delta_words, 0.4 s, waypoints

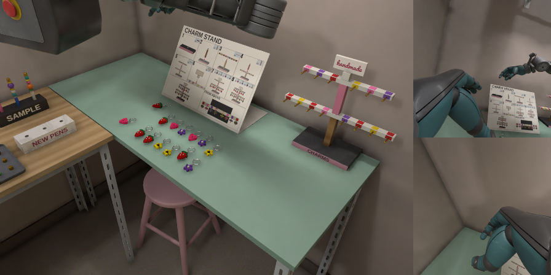R -185 367 1226, -67 69 27, 43 7 90, 23, tips 14 21 124, 15 73 126, 6 44 74, -10 40 66. L -542 396 1118, 83 52 -21, -45 38 -81, 96, tips 15 12 123, 21 -106 124, 4 -106 125, -13 -107 122. Base. Camera 724, 0 61 79, 100 0 0

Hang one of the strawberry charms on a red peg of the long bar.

R left 31 down 16 near 12 tipnear 4 ccw 27 tipright 4 close 1t500500500i499500500m500500500r500500500 L right 0 B500500500
